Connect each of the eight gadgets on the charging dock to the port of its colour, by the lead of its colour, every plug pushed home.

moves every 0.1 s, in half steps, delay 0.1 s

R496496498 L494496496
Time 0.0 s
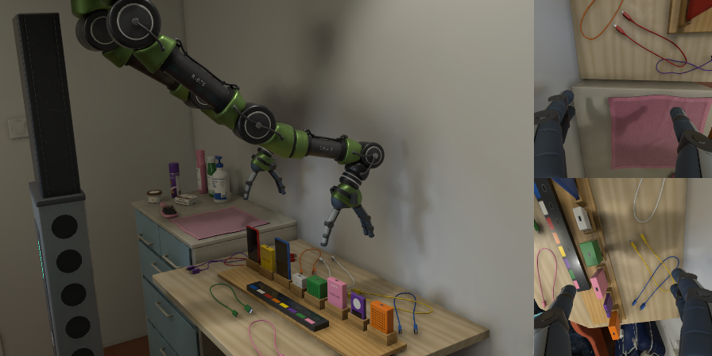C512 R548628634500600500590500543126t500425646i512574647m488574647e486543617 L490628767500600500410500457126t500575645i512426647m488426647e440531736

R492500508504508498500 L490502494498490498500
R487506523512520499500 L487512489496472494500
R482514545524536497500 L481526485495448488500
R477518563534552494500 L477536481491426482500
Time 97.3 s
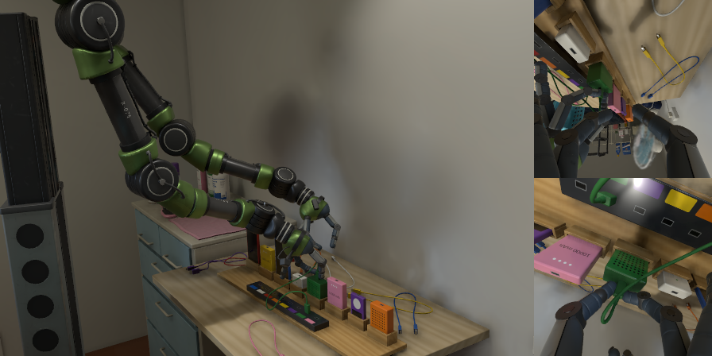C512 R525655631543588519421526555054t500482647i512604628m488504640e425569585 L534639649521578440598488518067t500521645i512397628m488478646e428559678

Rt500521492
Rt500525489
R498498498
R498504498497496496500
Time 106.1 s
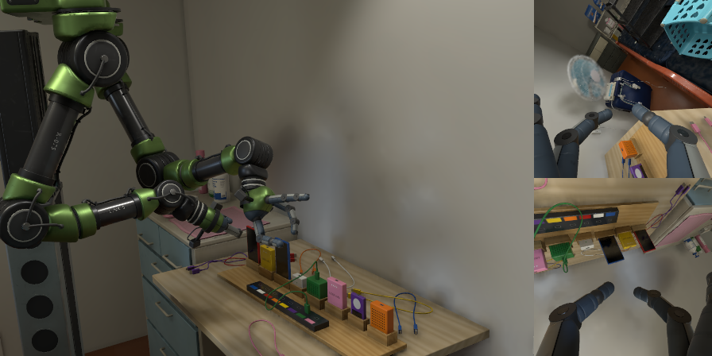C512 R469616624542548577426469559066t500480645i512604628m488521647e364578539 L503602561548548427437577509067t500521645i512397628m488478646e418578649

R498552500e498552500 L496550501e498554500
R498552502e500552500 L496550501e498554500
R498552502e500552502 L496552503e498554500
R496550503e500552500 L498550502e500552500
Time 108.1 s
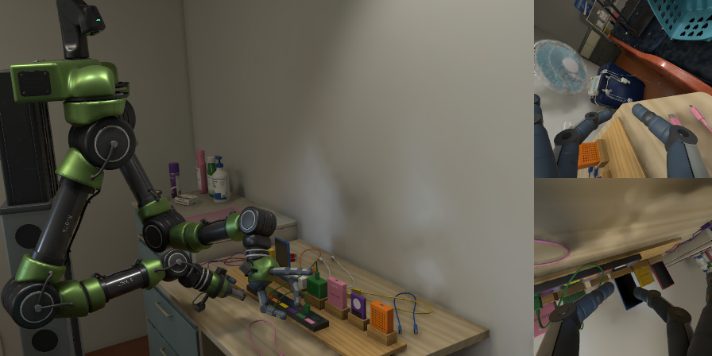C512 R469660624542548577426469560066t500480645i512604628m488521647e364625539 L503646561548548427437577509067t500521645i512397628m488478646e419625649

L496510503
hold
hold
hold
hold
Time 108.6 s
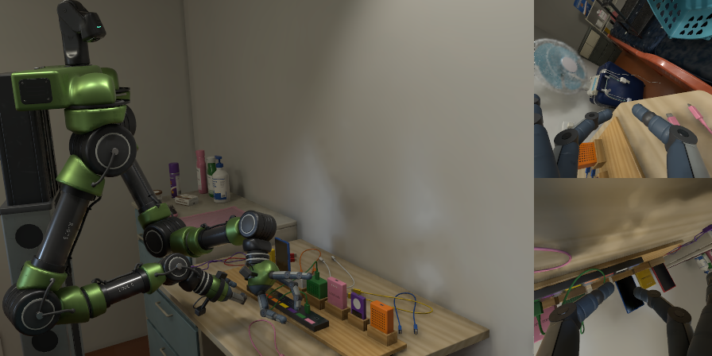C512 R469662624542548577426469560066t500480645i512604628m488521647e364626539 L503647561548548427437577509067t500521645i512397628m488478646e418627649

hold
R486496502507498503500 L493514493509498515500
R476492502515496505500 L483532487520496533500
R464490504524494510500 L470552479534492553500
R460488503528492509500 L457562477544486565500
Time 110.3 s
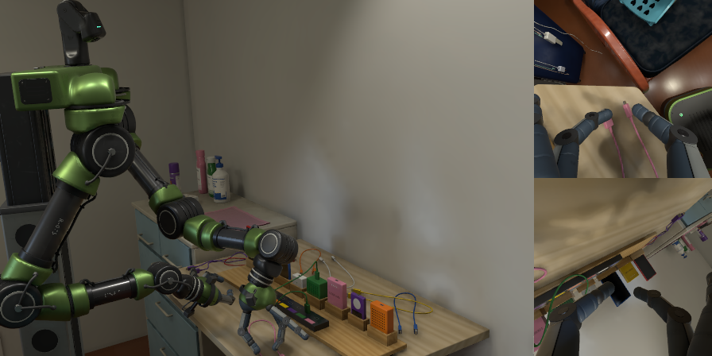C512 R460659625535533588426452547066t500480645i512604628m488521647e355621539 L488668557511591461404520521067t500521645i512397628m488478646e433608631

L494544499
L496538501
L498524500
hold
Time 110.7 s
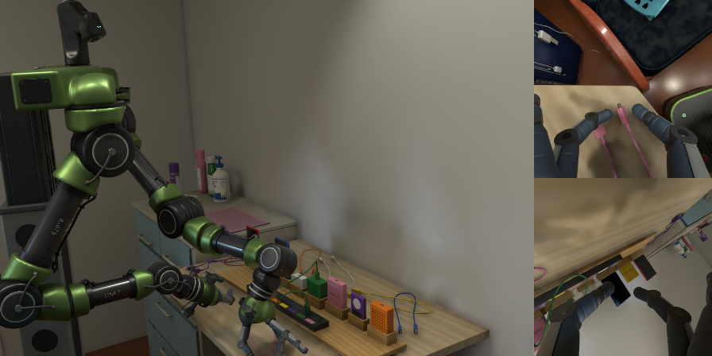C512 R460659625535533588426452547066t500480645i512604628m488521647e355621539 L488676557510591460405521522066t500521645i512397628m488478646e434607630

Lt500500501
hold
Lt500501502
Lt500502502
L500504500t500502502
L500500500t500503502
Lt500503501
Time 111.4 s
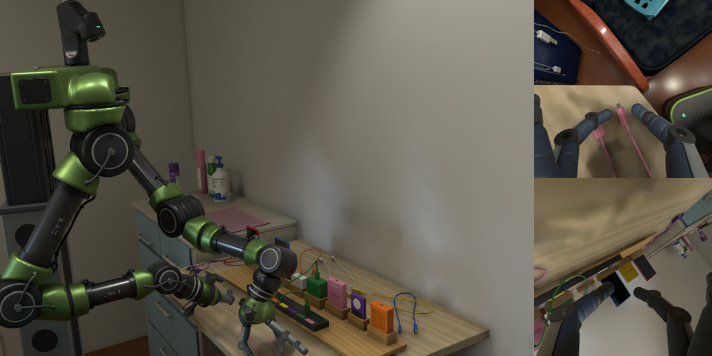C512 R460659625535533588426452547066t500480645i512604628m488521647e355621539 L488676557510591460405520523066t500520646i512397628m488478646e434606630

L500502498t500503500
L498504500t500503499
L498504500t500502498
Lt500501498
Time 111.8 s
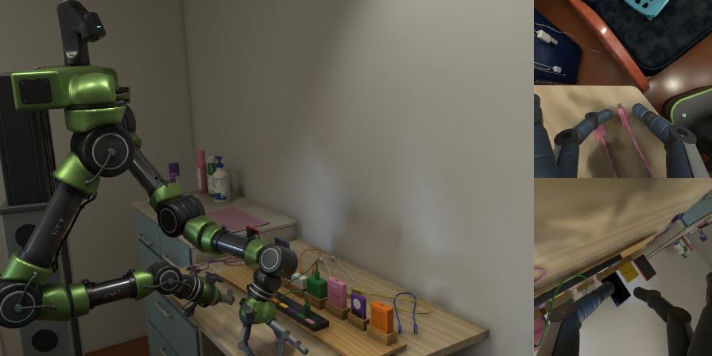C512 R460659625535533588426452547066t500480645i512604628m488521647e355621539 L488676557510591461405521522067t500522645i512397628m488478646e434606630

Lt500500499
Lt500499501
Lt500498503
Lt500502502m500509500
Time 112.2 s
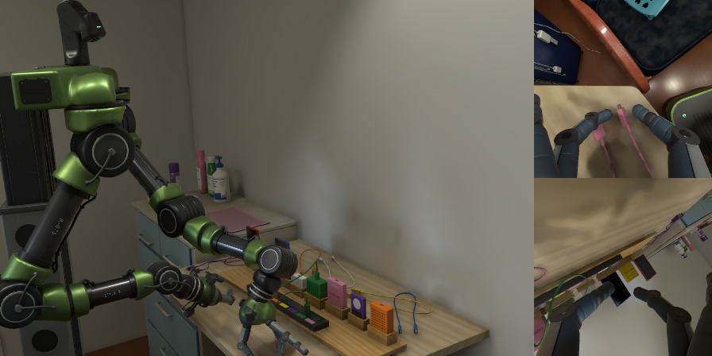C512 R460659625535533588426452547066t500480645i512604628m488521647e355621539 L488676557511591460405521522067t500521644i512397628m488478646e434606630

Lt500494501m500517498
Lt500482499m500517497
Lt500484500m500512497
Lt500488500
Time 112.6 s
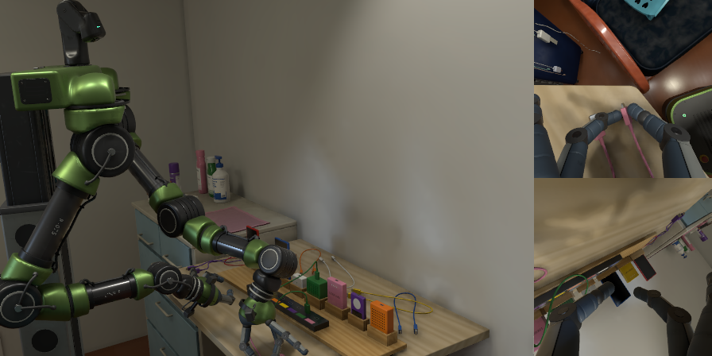C512 R460659625535533588426452547066t500480645i512604628m488521647e355621539 L488676557511591460405521522049t500510646i512397628m488492645e434606630

Lm500510496
Lm500515493
Lm500520489
Lt500494498m500522488
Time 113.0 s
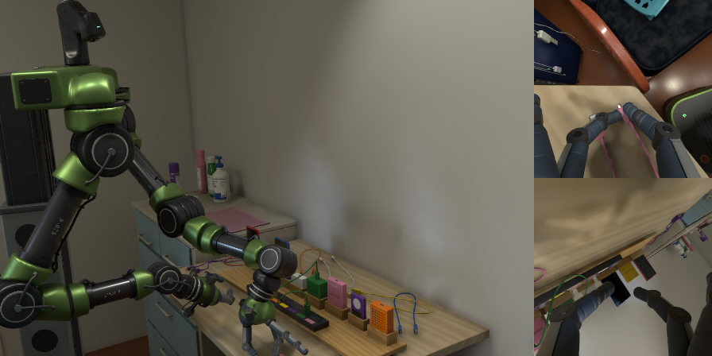C512 R460659625535533588426452547066t500480645i512604628m488521647e355621539 L488676557511591460405521522047t500509648i512397628m488493645e434606630

Lm500521488
Lm500521488
hold
hold
R501494496496502499500 L509474505494496503500
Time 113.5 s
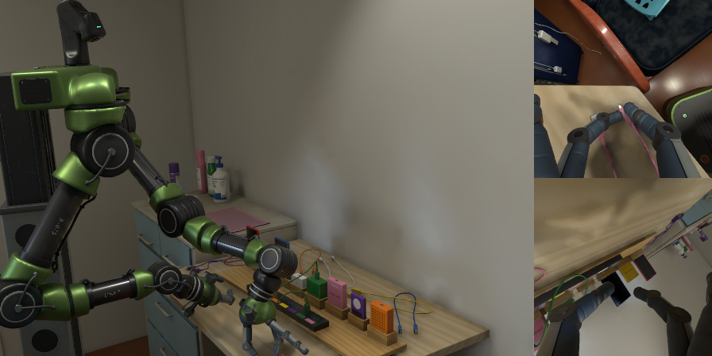C512 R460659625535533588426452547066t500480645i512604628m488521647e355621539 L488676557511591460405521522047t500509648i512397628m488494645e434606630

R504492487492504499500 L521444506485492509500
R510488474484508499500 L542400509468484516500
R515486461473514499500 L553372513455480522500m500503498
R522486452467518498500 L557352512444478526500m500505497
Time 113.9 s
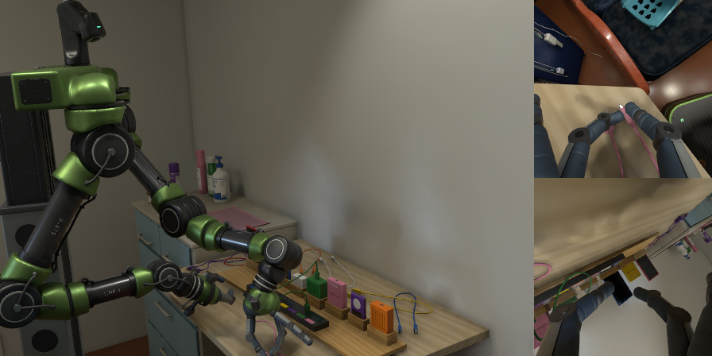C512 R461658622538538585427456552066t500480645i512604628m488521647e354621539 L493666557508587451403517514049t500511649i512397628m488495644e437607635

R525486445463522496500 L554344509438480529500m500507496
R526488439462524494500 L548340506436482527500m500512493
R527488436460526493500 L544338507436486527500m500516491
R527486434462528490500 L538336510435488525500m500520489
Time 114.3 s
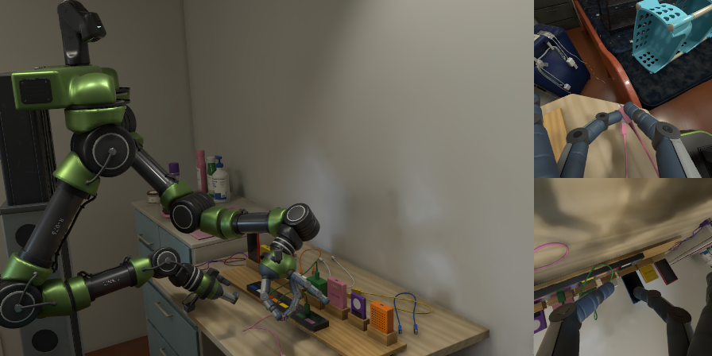C512 R466656612548553570434470569066t500480645i512604628m488521647e356621538 L502639558503566425400503499048t500510648i512397628m488493644e443606643

R527482432462528490500 L535336512435490523500
R529478432463530488500 L531336517437490523500
R529476432463532486500 L530336519439492523500
R527472432465536484500 L528336521439492523500
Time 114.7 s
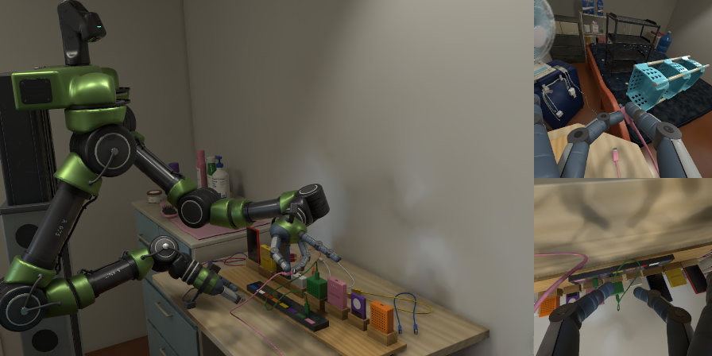C512 R471654599561563548445490583066t500480645i512604628m488521647e360623536 L508611559501535406401488494048t500511649i512397628m488495644e447605648

R524468431467536483500 L526336522439492521500
R521462431468538481500 L524336522441494520500
R519458434470540481500 L523336524441496522500
R515456436472540479500 L520336523441498522500
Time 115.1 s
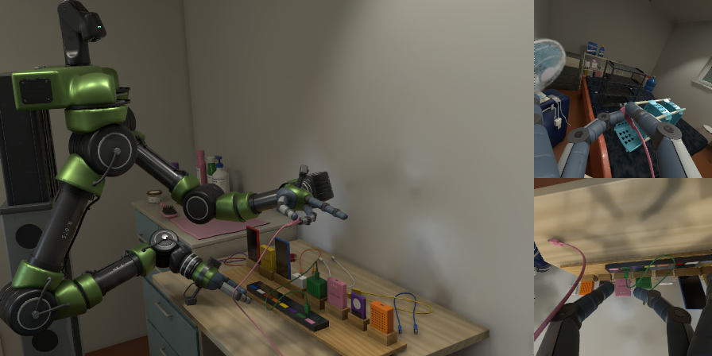C512 R476648587574563521464512593066t500480645i512604628m488521647e365625534 L513582563503502400404474497048t500511649i512397628m488495644e449602650

R511456437474542478500 L516338522441498522500
R506456444478538477500 L511348518445500522500
R502462451480536481500 L507362515451502521500
R500470464485528484500 L504390510460504517500
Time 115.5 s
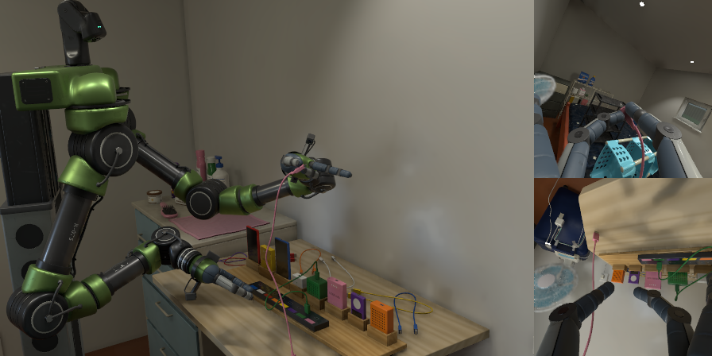C512 R478641575583555494489528595066t500480645i512604628m488521647e370628536 L516555566505470405408462507048t500511649i512397628m488495644e451599648

R498478474490520490500 L501422504471502511500
R498488486495512493500 L498456502483502507500
hold
hold
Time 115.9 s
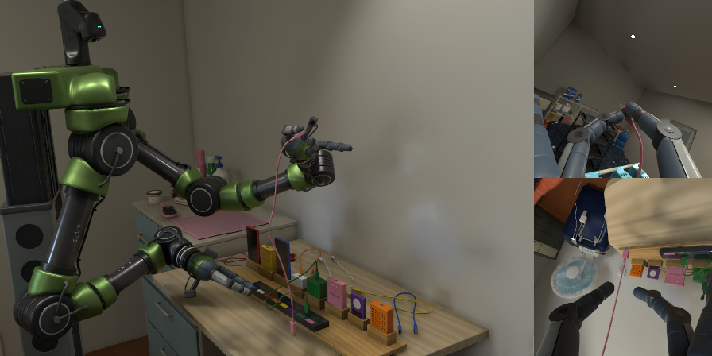C512 R478637570585549481501534594066t500480645i512604628m488521647e371629537 L517542567506456410411457515049t500511649i512397628m488495644e452597647

R498498500
hold
hold
hold
